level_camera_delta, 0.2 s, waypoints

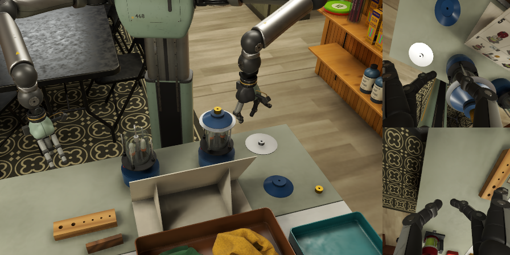R -535 942 1045, 0 100 0, 60 0 -80, 15, tips 0 -17 145, 23 96 135, 0 16 147, -23 103 129. L 189 896 1167, 3 100 2, -77 4 -63, 38, tips 0 29 145, 23 -101 131, 0 -27 147, -23 -103 129. Base. Camera 1146, -1 63 78, 100 2 0

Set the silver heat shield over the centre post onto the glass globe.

R499500499t500500500i500504496m500501500r500500500 L526541528500491500501t500500500i500497497m500500500r500499500 B500500500
